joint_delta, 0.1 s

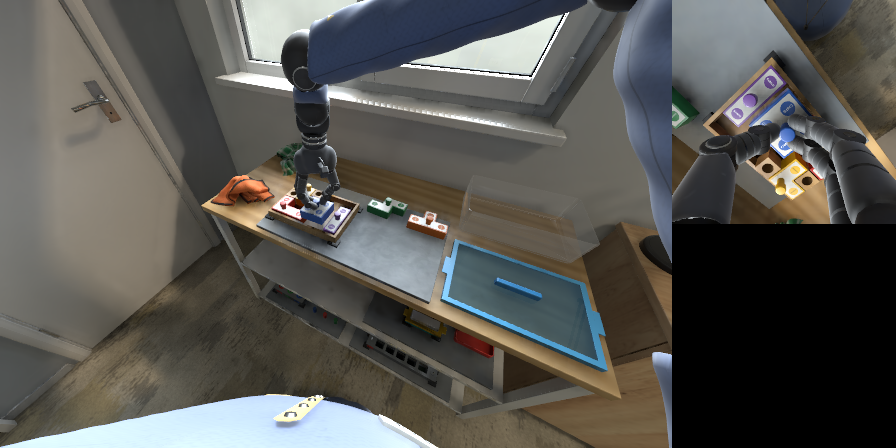R joints 119 2 -107 103 -67 25 71, 630 202 111, -1 1 -100, -51 86 2, 8, tips 0 -15 176, 15 14 178, -15 15 178. Torso joints 488. Camera 135 19 546, 68 17 -71, 25 -97 0

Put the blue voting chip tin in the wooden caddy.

R498503501504502495504492t500510496i500492497m500491497
